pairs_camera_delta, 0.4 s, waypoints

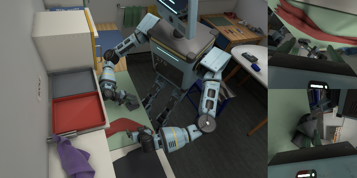R -18 86 1215, 82 22 53, 51 -71 -49, 12. L 16 257 1023, -26 -12 96, -96 14 -24, 110. Base. Camera 1012, 10 -65 -75

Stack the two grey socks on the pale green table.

R: position x=+2 y=+1 z=+2 rotation rx=+0.1 ry=+0.1 rz=+0.0 grip=+11 | L: position x=+1 y=+0 z=+0 rotation rx=-0.2 ry=+0.1 rz=-0.5 | base forward=+0 left=+0 turn_left=+0.0
